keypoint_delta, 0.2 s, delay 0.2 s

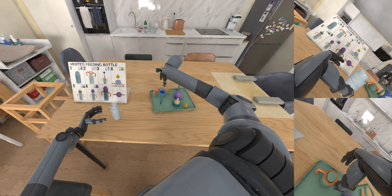R 123 470 654, 0 100 -1, -9 1 100, 66, tips 17 5 124, 27 88 125, 6 88 125, -13 40 66. L -284 533 398, 85 12 51, 51 0 -86, 84, tips 17 3 123, 28 -97 125, 6 -97 125, -17 -97 121. Head -30 45. Camera 619, 0 70 71, 100 0 0

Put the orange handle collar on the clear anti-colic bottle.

R500500500501499495500499504t500499500i500500500m500500500r500500500 L529510513502500495498500503t500500500i500500500m500500500r500500500 E500500
